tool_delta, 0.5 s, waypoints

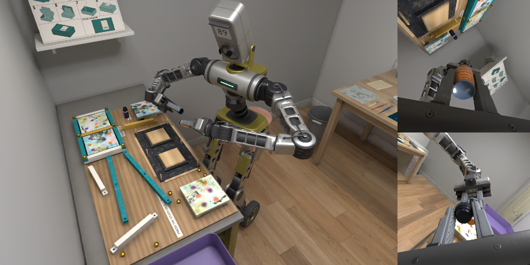R -94 692 1007, 75 -1 -66, -42 -77 -47, 27. L -57 709 923, -76 23 60, -53 -75 -39, 29. Base. Camera 944, -1 63 77, 100 1 0

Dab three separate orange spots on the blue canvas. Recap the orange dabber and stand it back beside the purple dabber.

R500500510500500501473 L457490515488475459490 B500500500
